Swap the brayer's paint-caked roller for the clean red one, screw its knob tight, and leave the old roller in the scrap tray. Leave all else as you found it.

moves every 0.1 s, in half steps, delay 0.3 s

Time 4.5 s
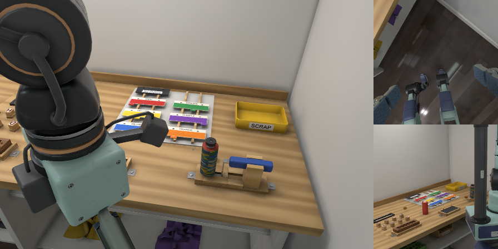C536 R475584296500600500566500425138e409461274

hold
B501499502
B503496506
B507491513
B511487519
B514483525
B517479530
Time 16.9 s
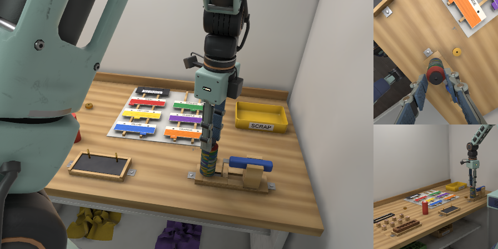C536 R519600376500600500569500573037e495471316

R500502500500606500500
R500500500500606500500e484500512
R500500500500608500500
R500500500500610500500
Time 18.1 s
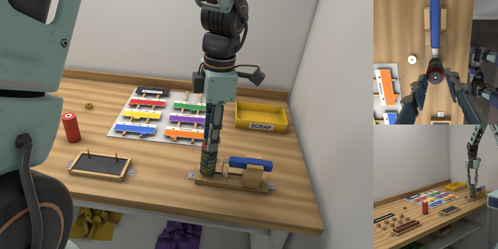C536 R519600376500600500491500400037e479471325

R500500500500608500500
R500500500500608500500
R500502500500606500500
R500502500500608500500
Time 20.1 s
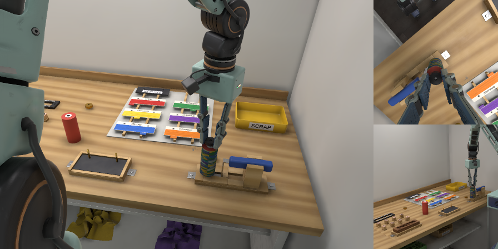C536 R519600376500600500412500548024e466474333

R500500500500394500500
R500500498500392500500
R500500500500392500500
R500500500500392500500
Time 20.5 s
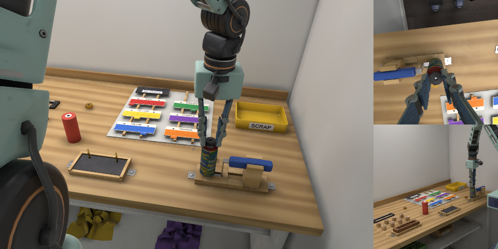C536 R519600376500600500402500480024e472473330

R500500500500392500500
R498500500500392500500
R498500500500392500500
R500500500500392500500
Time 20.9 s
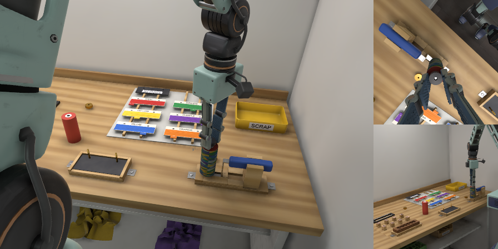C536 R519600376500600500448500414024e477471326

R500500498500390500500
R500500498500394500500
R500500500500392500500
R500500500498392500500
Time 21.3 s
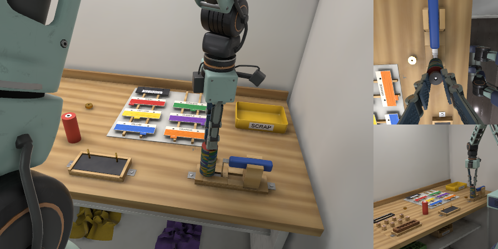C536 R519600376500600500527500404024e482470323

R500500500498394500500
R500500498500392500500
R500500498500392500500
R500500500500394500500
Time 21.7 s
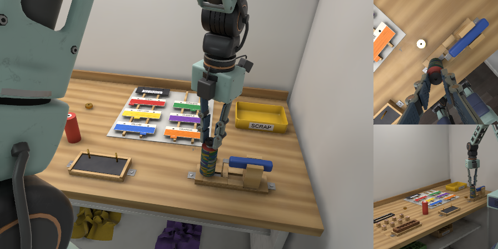C536 R519600376500600500589500455024e487470320

R500500500498392500500
R500500500498392500500
R500500500500394500500e532504483
R500500498500392502500
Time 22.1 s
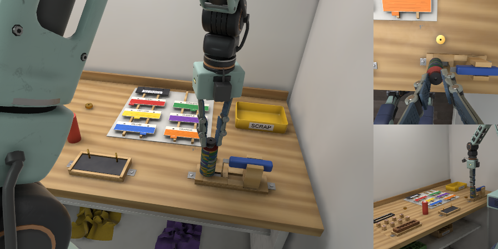C536 R519600376501600500593500536024e492471317

R500500498500392502500
R500500498500392500500
R500500500498392500500
R500500500498394500500
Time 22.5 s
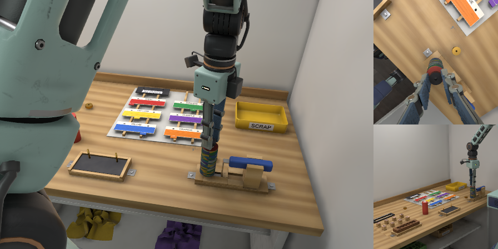C536 R519600376500600500538500593024e499472313

R500500500500390500500
R500500498500392500500
R500500498500400500500
R500500500498408500500
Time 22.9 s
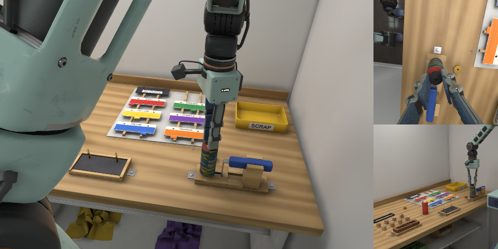C536 R519600376500600500466500594024e504473311

R500500500498436500500
R500500500500472500500
hold
hold
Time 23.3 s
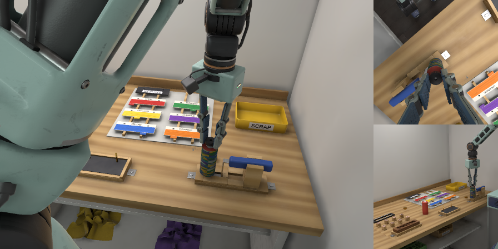C536 R519600376500600500411500545024e511476307

hold
hold
R500500500500500500512
hold
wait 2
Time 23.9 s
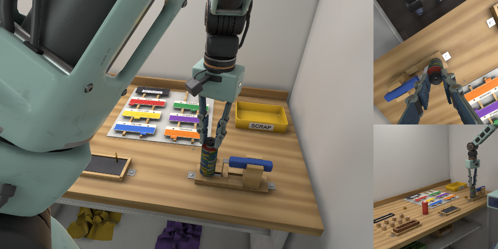C536 R519600376500600500409500542024e511476307

hold
hold
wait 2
R500500500500506500500
R500500500500534500500
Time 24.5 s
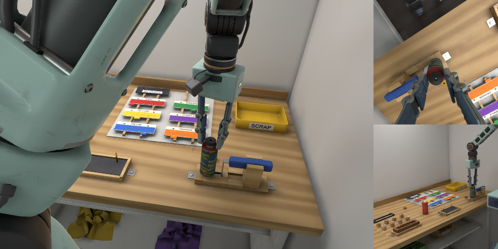C536 R519600376500600500409500542037e511476307

R500500500500566500500
R500500500500590500500
R500500500500604500500
R500500500500606500500
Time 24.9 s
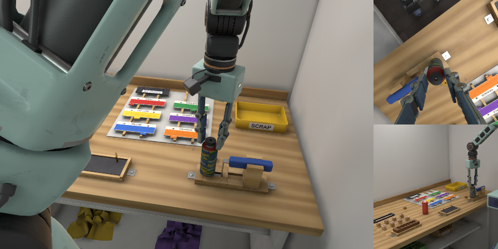C536 R519600376500600500418500558037e509475308

R500498500500608500500
R500498500500610500500
R500500500500608500500
R500500500500606500500
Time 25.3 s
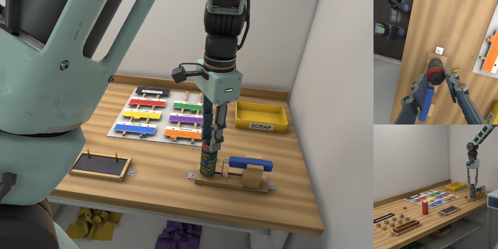C536 R519600376500600500483500599037e502472312

R500500500500608500500
R500500500500608500500
R500500500500608502500
R500500500500606502500
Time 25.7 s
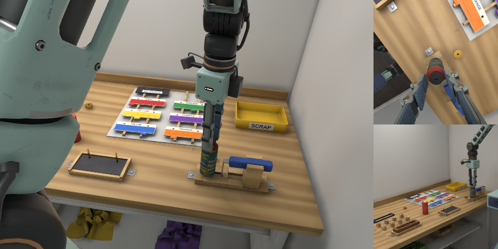C536 R519600376500600500561500579037e496471315

R500500500500608500500
R500500500498608500500
R500500500498606500500e483500510
R500500500500608500500
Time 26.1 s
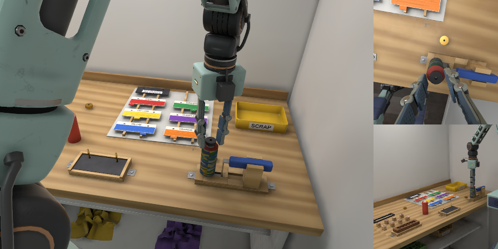C536 R519600376500600500600500508037e490470318

R500500500500606500500
R500500500500606500500
R500500500500608500500
R500500500500608500500
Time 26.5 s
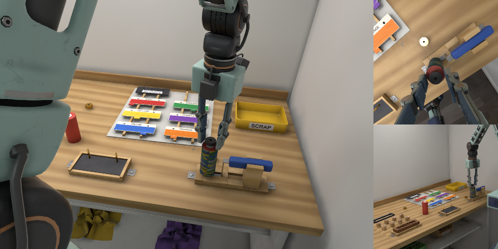C536 R519600376500600500574500433037e486470321

R500500500500606500500
R500502500500606500500
R500502500500606500500
R500500500500608500500
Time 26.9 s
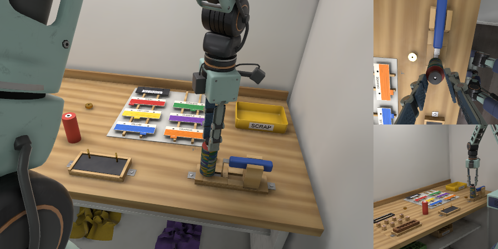C536 R519600376500600500500500400037e480471324

R500500500500610500500
R500500500498608500500
R500500500498606500500
R500500500500608500500
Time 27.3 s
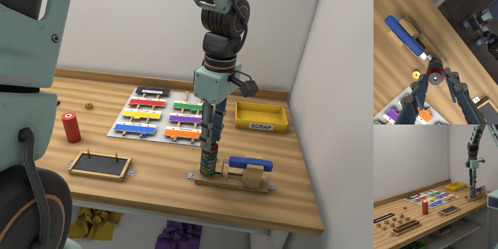C536 R519600376500600500427500432037e474472328

R500500500500606500500
R500500500500596500500
R500500502500580498500
R500500500500546498500
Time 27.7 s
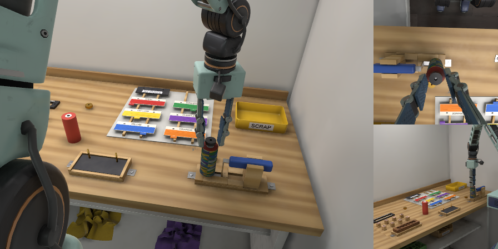C536 R519600376500600500400500507037e468474332

R498500500500516500500
hold
R500500500500498500477
hold
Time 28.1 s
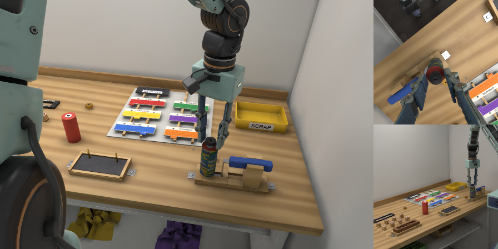C536 R519600376500600500415500553037e465475334

hold
hold
hold
hold
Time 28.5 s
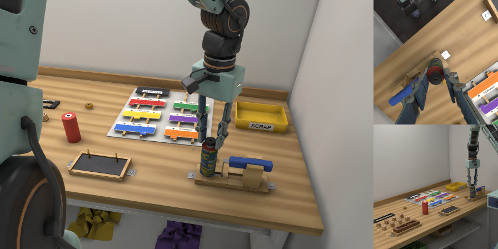C536 R519600376500600500415500553026e465475334

R500500500500494500500
R500500500500466500500
R500500500500434500500
R500500500500410500500
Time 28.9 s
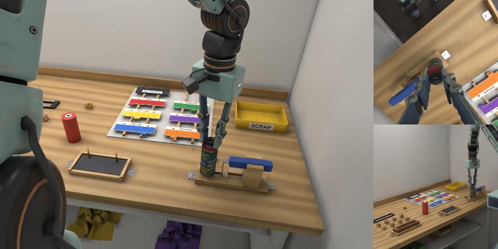C536 R519600376500600500415500552025e465475333

R500500500500396500500
R500500500500394500500
R500500500500394500500
R500500500500392500500
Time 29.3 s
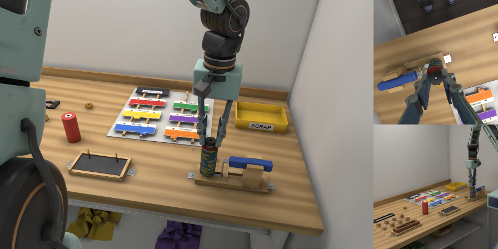C536 R519600376500600500400500500025e470473330

R500500500500392500500e532494481
R500500500500392500500
R500500500500394500500
R498500500500394500500
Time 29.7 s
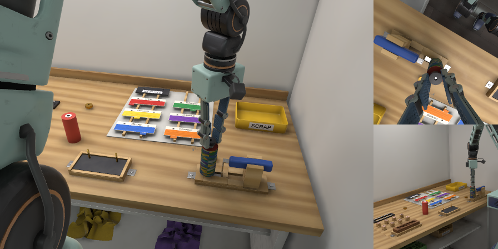C536 R519600376500600500432500427025e476471326

R498500500500394500500
R500500498500392500500
R500500498500392500500
R500500500498392500500
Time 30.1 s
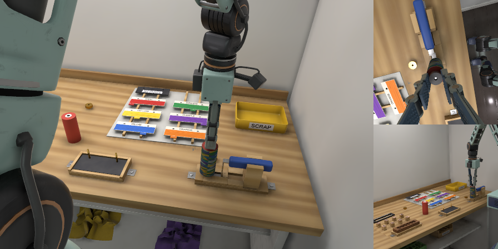C536 R519600376500600500507500400025e482470323

R500500500498392500500
R500500498500392500500
R500500498500394500500
R500500500498394500500
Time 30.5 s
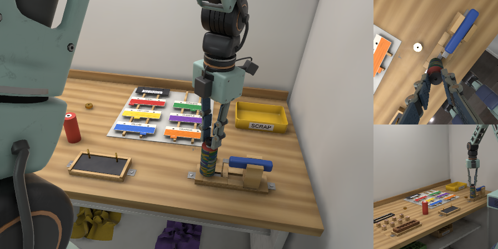C536 R519600376500600500579500438025e487470320

R500500500498394500500
R500500500500390500500
R500500498500392500500
R500500500500390500500
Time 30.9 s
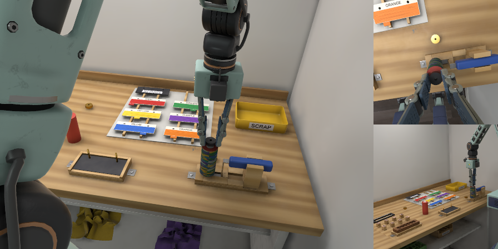C536 R519600376500600500599500515025e492471317

R500500500500392500500e534508483
R500500500500394500500
R500500500500392502500
R500500500498392500500
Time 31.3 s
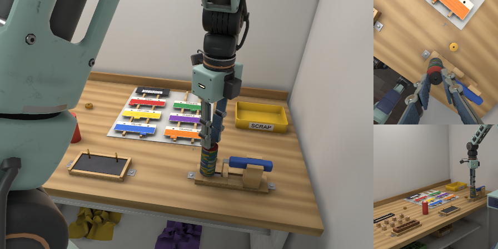C536 R519600376501600500556500583025e498471314

R500500500500392500500
R500500498500392500500
R500500498500392500500
R500500500500404500500
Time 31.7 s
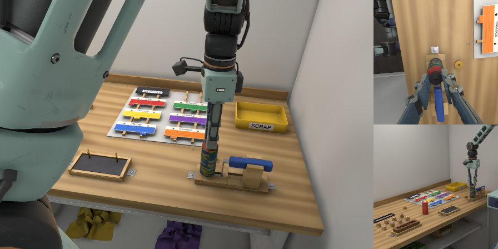C536 R519600376501600500477500597025e504473310

R500500500498420500500
R500500500500452500500
hold
R500500500500498500500
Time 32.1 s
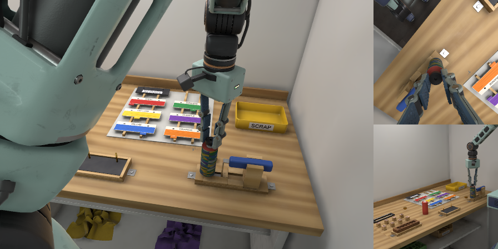C536 R519600376500600500416500554025e510476307

hold
R500500500500500500512
hold
hold
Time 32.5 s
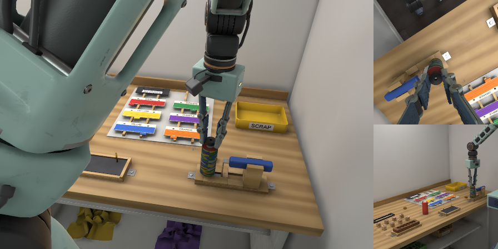C536 R519600376500600500409500542025e511476307

hold
R500500500500506500500
R500500500500536500500
R500500500500568500500
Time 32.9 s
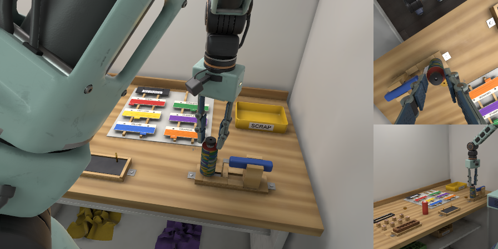C536 R519600376500600500409500542037e511476307

R498500500500590500500
R500500500500602500500
R500500500500606500500
R500498500500608500500
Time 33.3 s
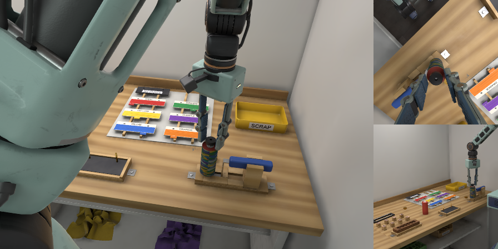C536 R519600376500600500424500565037e509475308

R500500500498606500500
R500500500500608500500
R500500502500608500500
R500500500500608500500
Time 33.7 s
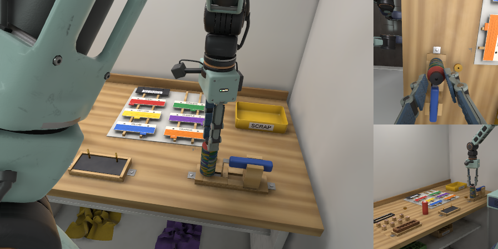C536 R519600376500600500503500600037e500472313

R500500500500606500500
R500500500500608500500
R500500500500608500500
R500500500500610500500
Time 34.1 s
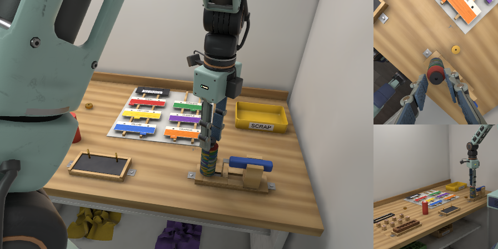C536 R519600376500600500576500565037e494471316

R500500500500606500500
R500500500500606500500
R500500500500606500500
R500500500500606500500e483500510
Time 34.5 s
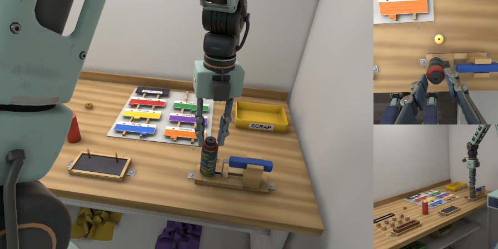C536 R519600376500600500599500488037e488470319

R500500500500608500500
R500500500500608500500
R500500500500610500500
R500500500500610500500
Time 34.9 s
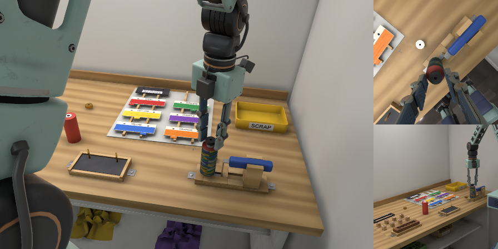C536 R519600376500600500559500420037e484470322

R500500500500608500500
R500500500500608500500
R500500500500606500500
R500500500500606500500
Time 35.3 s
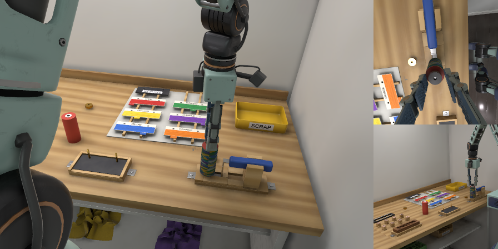C536 R519599376500600500490500400037e480470324

R500500500500606500500
R500500500500606500500
R500500500500608500500
R500500500500608500500
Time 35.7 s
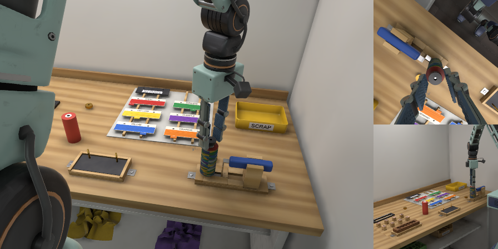C536 R519599376500600500415500448037e473472328

R500500500500596500500
R500502500500580500500
R500502500500548500500
hold
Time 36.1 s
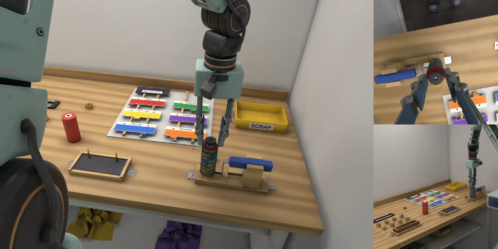C536 R519599376500600500403500526037e467474332

R500500500
R500500500498498500477
hold
R500500500500500500500
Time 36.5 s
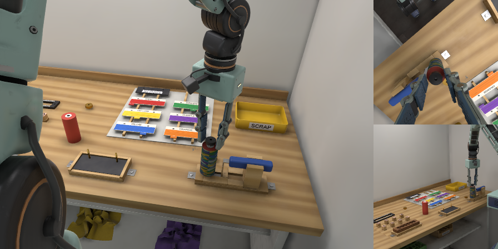C536 R519600376500600500415500553037e465475334

hold
hold
hold
R500500500500494500500
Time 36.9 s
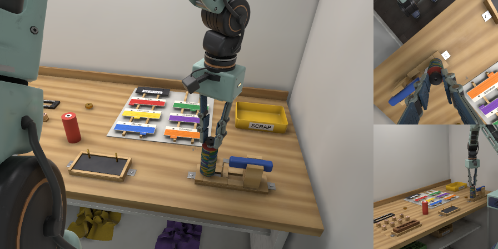C536 R519600376500600500415500553025e465475334

R500500500500466500500
R500500500500434500500
R500500500500412500500e529488478
R500500500500398500500
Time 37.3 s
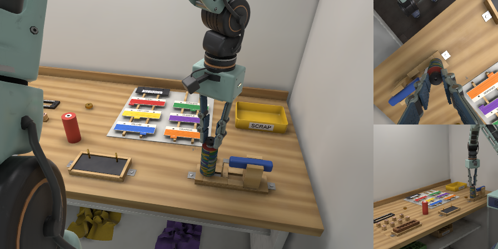C536 R519600376500600500412500548024e466475333

R500500500500392500500
R500500500500390500500
R498500500500394502500
R500498500500394502500
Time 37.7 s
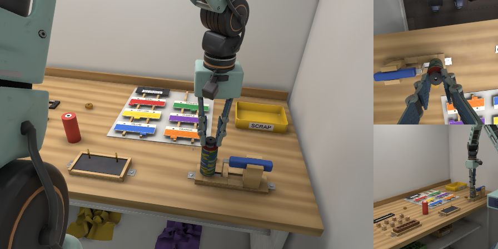C536 R519600376500600500402500480024e472472329

R498498500500390500500
R498498498500392500500
R500500498500390502500
R500500500498392502500
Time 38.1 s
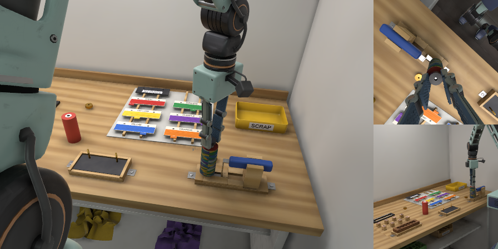C536 R519600376500600500448500415024e477471325

R500500500498390500500
R498498498500392500500
R500498498500394500500
R500500498498392500500
